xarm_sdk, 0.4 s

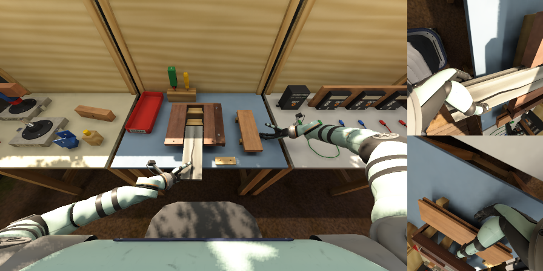R 534 -324 882, 37 93 0, 0 0 -100, 75, tips 12 -4 105, 18 83 105, 4 83 105. L 330 61 880, 62 -79 0, 0 0 100, 40, tips 13 -13 104, 18 -66 105, 3 -66 105. Base. Head 0 52. Camera 88 -1 1456, 58 0 -81, 0 -100 0
right.set_servo_cartesian([534.4, -324.3, 881.8, -89.9, 0.1, -21.9])
right.set_gripper_position(790)
right.move_thumb(12.5, -4.3, 104.6)
right.move_index(17.9, 83.3, 105.2)
right.move_middle(3.8, 83.1, 105.1)
left.set_servo_cartesian([329.8, 60.5, 879.6, 89.9, -0.2, 38.2])
left.set_gripper_position(424)
left.move_thumb(13.2, -13.1, 104.3)
left.move_index(18.0, -65.9, 105.2)
left.move_middle(3.3, -65.8, 105.3)
base.move(0.0, 0.0, 0.0)
head.move(-0.1, 52.0)

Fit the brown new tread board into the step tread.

right.set_servo_cartesian([536.8, -324.8, 881.5, -89.9, 0.2, -21.9])
right.set_gripper_position(793)
right.move_thumb(12.4, -4.3, 104.6)
right.move_middle(3.8, 83.2, 105.1)
left.set_servo_cartesian([331.0, 60.6, 879.1, 89.9, 0.0, 38.3])
left.set_gripper_position(426)
left.move_thumb(13.3, -12.7, 104.3)
left.move_index(17.9, -65.6, 105.3)
left.move_middle(3.2, -66.1, 105.4)
base.move(0.1, 0.0, 0.0)
head.move(0.0, 51.9)
